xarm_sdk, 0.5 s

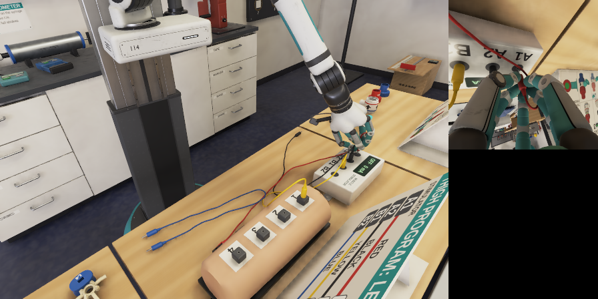R 635 441 100, 27 45 -85, 35 78 52, 12, tips 0 -20 150, 13 -3 147, 6 9 148, -7 9 147, -11 -4 147. Base. Camera 1012 -244 581, -71 40 -58, 52 85 -6
arm.set_servo_cartesian([635.1, 441.3, 99.6, 148.3, 3.1, 153.9])
arm.set_gripper_position(64)
arm.move_thumb(0.0, -20.2, 149.8)
arm.move_index(12.9, -3.3, 147.0)
arm.move_middle(6.5, 8.7, 147.7)
arm.move_ring(-6.7, 8.6, 147.4)
arm.move_little(-11.5, -3.7, 147.0)
base.move(0.0, 0.0, 0.0)

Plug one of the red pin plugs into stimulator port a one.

arm.set_servo_cartesian([634.1, 442.5, 92.0, 148.3, 3.7, 153.7])
arm.set_gripper_position(0)
arm.move_thumb(0.0, -16.9, 148.5)
arm.move_index(6.7, -2.5, 144.1)
arm.move_middle(3.7, 5.7, 145.7)
arm.move_ring(-3.8, 5.0, 144.9)
arm.move_little(-6.8, -2.7, 144.4)
base.move(-0.1, -0.2, 0.0)
